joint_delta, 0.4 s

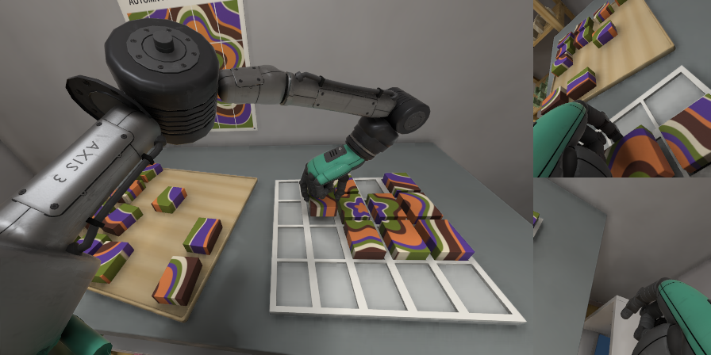R joints 152 91 -107 117 88 -87 27, 450 -380 226, 0 1 -100, 100 0 0, 40, tips 15 9 124, 15 84 125, 6 44 74, -9 40 66, -21 39 60. L joints 126 6 -120 72 113 -109 164, 523 80 71, 0 0 -100, 33 -94 0, 34, tips 15 -13 124, 15 -78 125, 6 -45 63, -10 -43 55, -22 -42 51. Torso joints 184. Base. Head 24 26. Camera 173 37 384, 72 36 -59, 40 -91 -8

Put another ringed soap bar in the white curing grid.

R500500500500500501500499t500500500i500500500m500500500r500500500l500500500 L479491480498494527504485t501487499i502514498m500500500r500500500l501500500 B500500500
